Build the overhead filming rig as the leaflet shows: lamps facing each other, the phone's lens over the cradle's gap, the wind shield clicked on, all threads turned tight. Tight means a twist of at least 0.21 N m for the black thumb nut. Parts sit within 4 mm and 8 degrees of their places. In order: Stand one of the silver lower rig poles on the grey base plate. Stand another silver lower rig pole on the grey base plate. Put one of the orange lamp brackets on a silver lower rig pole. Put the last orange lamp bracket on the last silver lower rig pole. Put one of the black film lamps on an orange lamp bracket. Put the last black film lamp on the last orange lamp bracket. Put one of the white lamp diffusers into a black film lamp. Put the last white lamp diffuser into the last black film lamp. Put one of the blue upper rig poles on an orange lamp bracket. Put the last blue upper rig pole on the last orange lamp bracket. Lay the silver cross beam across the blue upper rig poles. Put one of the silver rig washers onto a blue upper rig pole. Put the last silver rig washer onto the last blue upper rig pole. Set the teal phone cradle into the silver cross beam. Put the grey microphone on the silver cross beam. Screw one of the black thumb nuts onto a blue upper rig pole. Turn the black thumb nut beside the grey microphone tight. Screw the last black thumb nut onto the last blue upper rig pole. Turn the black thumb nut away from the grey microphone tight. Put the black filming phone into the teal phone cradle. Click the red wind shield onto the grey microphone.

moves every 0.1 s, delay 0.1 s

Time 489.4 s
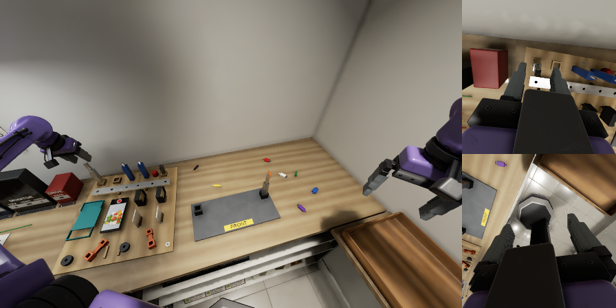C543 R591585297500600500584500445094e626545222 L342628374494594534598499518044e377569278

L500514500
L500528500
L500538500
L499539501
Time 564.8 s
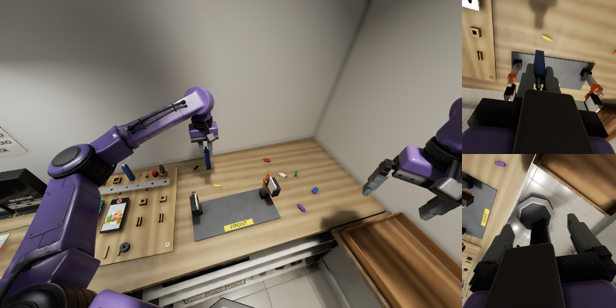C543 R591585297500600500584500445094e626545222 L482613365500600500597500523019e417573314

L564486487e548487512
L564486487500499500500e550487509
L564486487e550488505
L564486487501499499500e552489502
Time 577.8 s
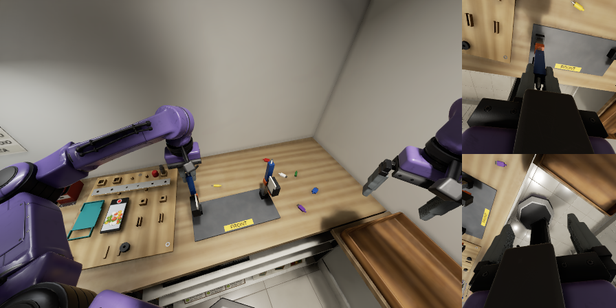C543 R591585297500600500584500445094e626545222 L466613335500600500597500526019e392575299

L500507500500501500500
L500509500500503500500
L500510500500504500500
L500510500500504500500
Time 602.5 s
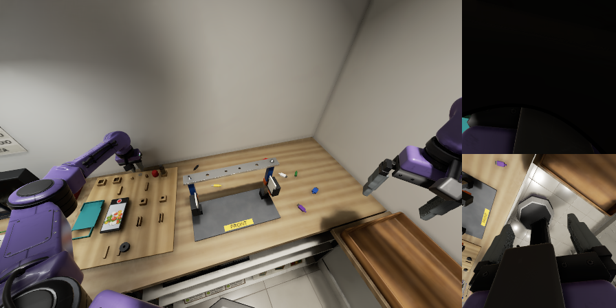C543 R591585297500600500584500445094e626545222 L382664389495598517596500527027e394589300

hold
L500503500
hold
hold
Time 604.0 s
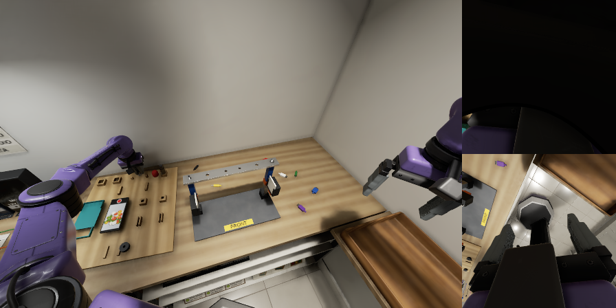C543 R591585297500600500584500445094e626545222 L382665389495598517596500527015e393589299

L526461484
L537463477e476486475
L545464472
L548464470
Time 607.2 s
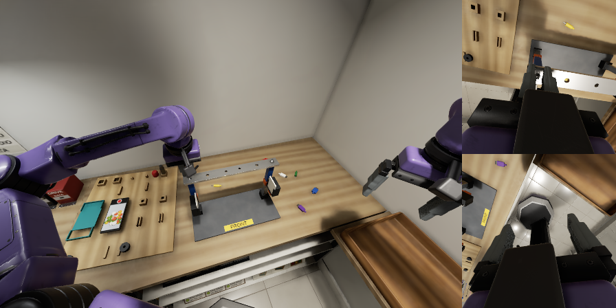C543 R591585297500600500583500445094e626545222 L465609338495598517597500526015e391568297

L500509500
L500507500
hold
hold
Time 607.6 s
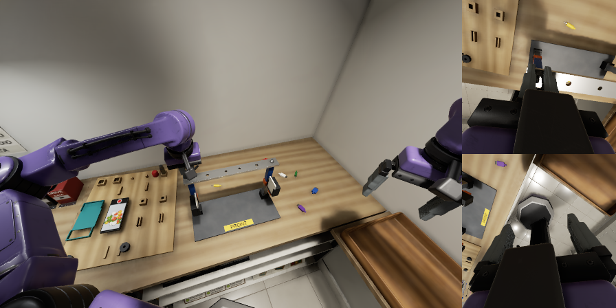C543 R591585297500600500583500445094e627545222 L465611338495598517597500526015e391569297

hold
L500500500500500500515
hold
hold
hold
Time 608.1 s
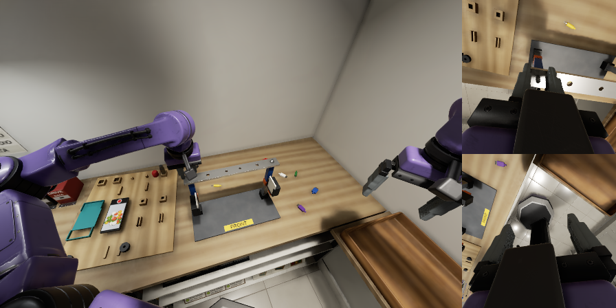C543 R591585297500600500584500445094e627545222 L465611338495598517597500526030e391569297

L499495500
L499484499
L488478498499500499500e494497493
L470479496499501499500
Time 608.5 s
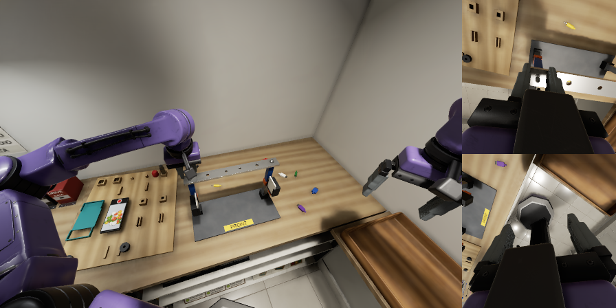C543 R591585297500600500584500445094e626545222 L465608338495598517597500526030e390568297

L451489495498501499500
L440499493498501500500
L437511492497501500540
L439522492497501500540
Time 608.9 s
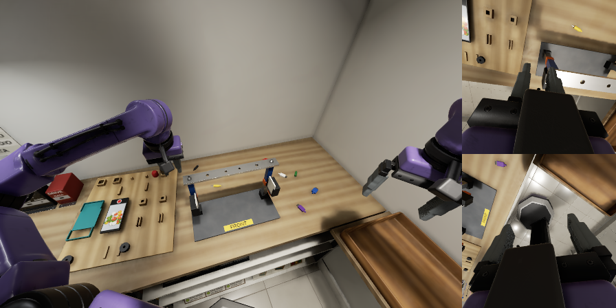C543 R591586297500600500584500445094e627545222 L448605336497599515597499525032e379571283

L442530493496501500540
L444533493497501500524
L444534493497501500500
L444534493497501500500
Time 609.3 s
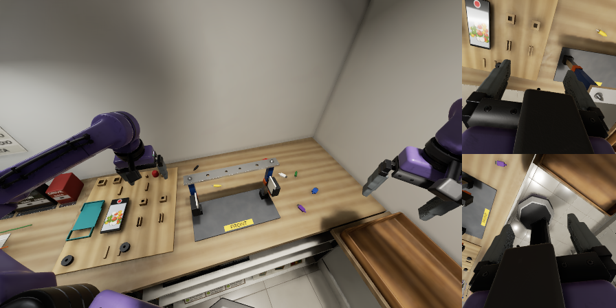C543 R591586297500600500584500445094e626545222 L428615334498599511597500524094e372577266

L444535493497501500500
L444535493498501500500
L444534493498501500500e496505465
L444534493498501500500
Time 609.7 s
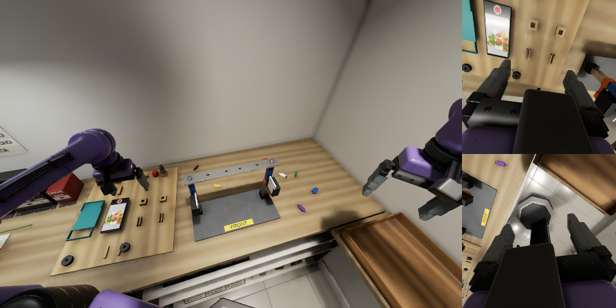C543 R591586297500600500584500445094e627545222 L408627332499600508598500522094e369580252

L444534493498501500500
L444534494498501500500
L444534493497501500500
L444534493497501500500
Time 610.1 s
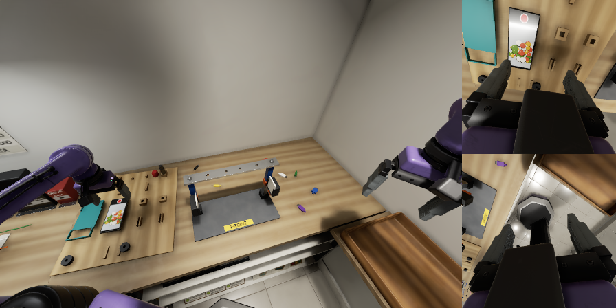C543 R591585297500600500584500445094e627545222 L388639330499600505598500521094e369582245

L444534493498501500500
L445534494498501500500
L445534494498501500500
L445534494498501500500
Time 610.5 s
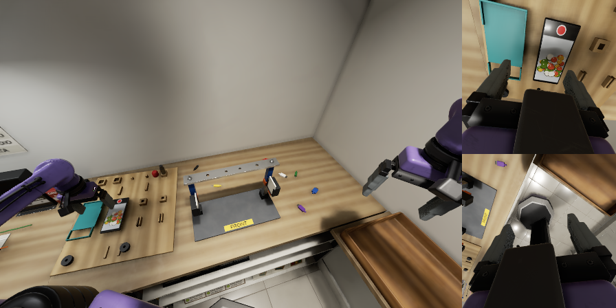C543 R591585297500600500584500445094e627545222 L369651327500600502598500519094e369583244

L454527495
L473516497
L490505499
hold
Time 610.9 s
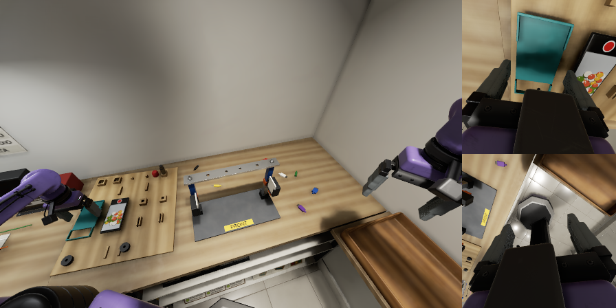C543 R591585297500600500584500445094e627545222 L355660325501600500598499519094e370583245

hold
hold
hold
L500511500
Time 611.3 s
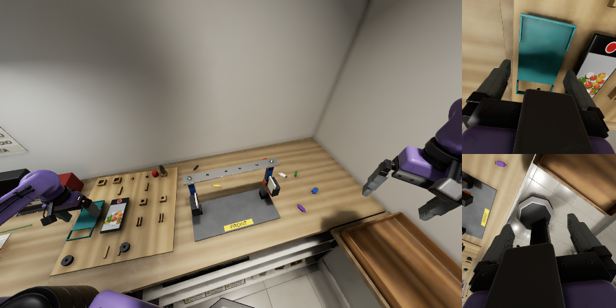C543 R591586297500600500584500445094e626545222 L354660325500600501598500519094e369583245

L501520500
L501519500
L501510500
L501503500500500500500
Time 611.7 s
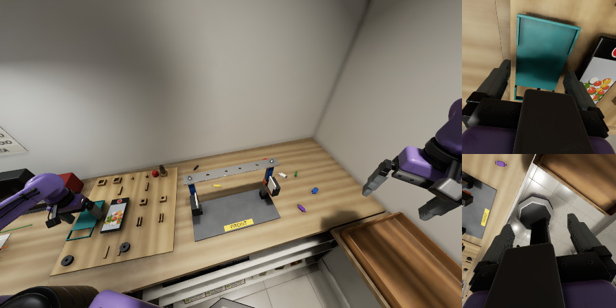C543 R591585297500600500584500445094e627545222 L355665325500600500598500519094e369583247

hold
hold
L500499500500500500460
L500500500500500500460
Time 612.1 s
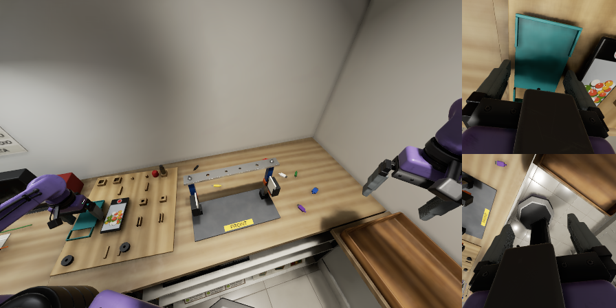C543 R591586297500600500584500445094e627545222 L355666325500600500598500519094e369583247

L500500500500500500460
L500500500
hold
L500499500500500500460
L500500500500500500490
L500500500500500500490
L500500500500500500490
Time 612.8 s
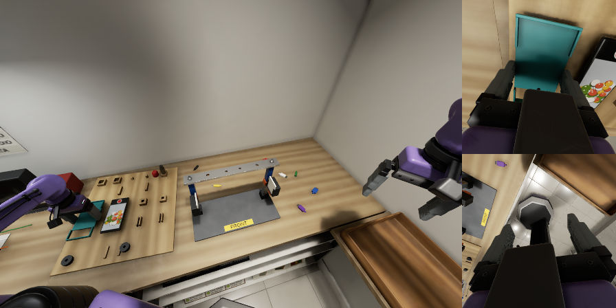C543 R591585297500600500584500445094e627545222 L355666325500600500598500519079e369583247

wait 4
L501489500
L504479500
L514471502
L525470503
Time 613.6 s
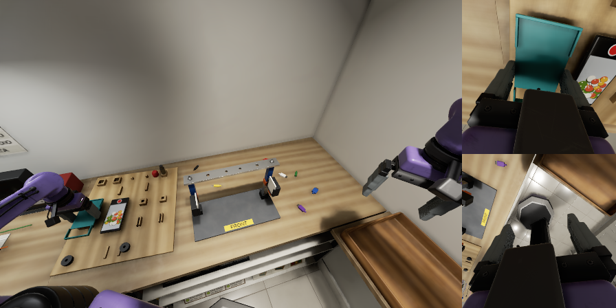C543 R591585297500600500583500445094e627545222 L356660326500600500598500519079e369583245

L539469505
L549468506
L555468507499499500500
L557468507
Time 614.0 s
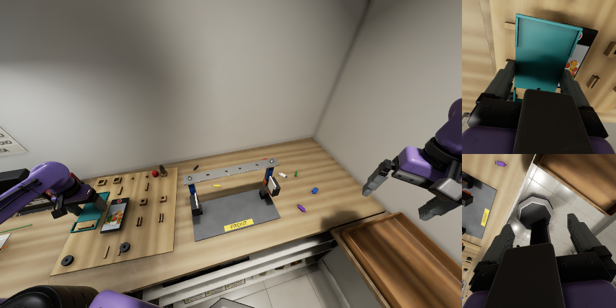C543 R591586297500600500583500445094e627545222 L372649328499600500598500519079e369582244

L557468507
L557467508500499499500
L557467508
L557468508
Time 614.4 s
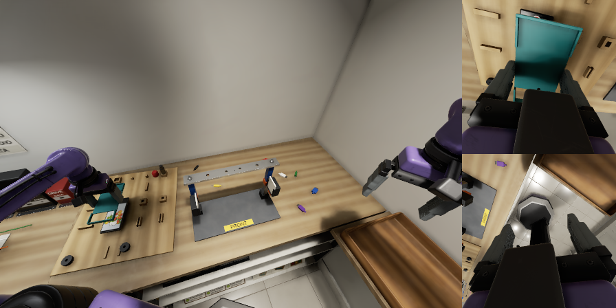C543 R591586297500600500584500445094e627545222 L391637330499600501598500520079e369580249

L557468507
L557468507499499500500
L557467507
L557468508
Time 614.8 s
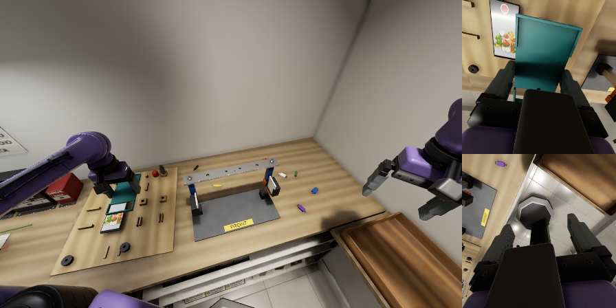C543 R591585297500600500584500445094e627545222 L411626333499600500598501521079e370578260

L557468507500499499500
L557467507
L556467507
L556467507
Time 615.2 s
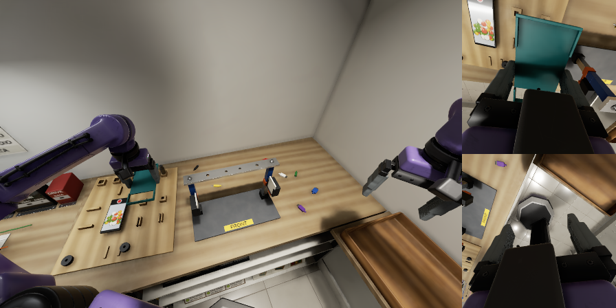C543 R591585297500600500583500445094e627545222 L431615335500600500597500522079e375575275

L557469508500499500500
L558471508
L560476508
L561482508e537483541
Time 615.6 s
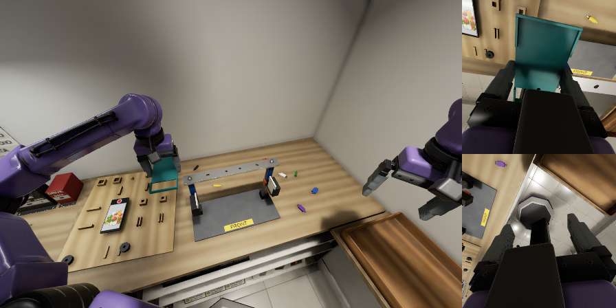C543 R591586297500600500584500445094e627545222 L451604338499600500597501523079e385568291

L563489507501499499500e541486539
L564496508e544489537
L565501508e547491534
L565505509500499499500e549493531
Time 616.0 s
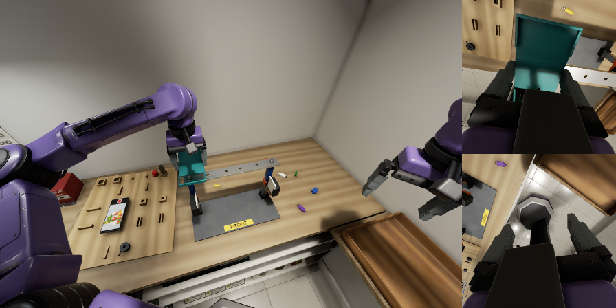C543 R591586297500600500584500445094e627545222 L474602341499600500597501524079e401564304

L565508508e551496528
L563509508e551499524
L554512507501499499500e546503519
L543514506
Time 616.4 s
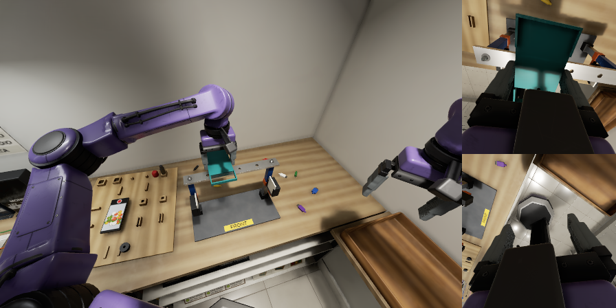C543 R591586297500600500583500445094e626545222 L496605344499600499597501525079e419562313

L525511504
L511506502
hold
hold
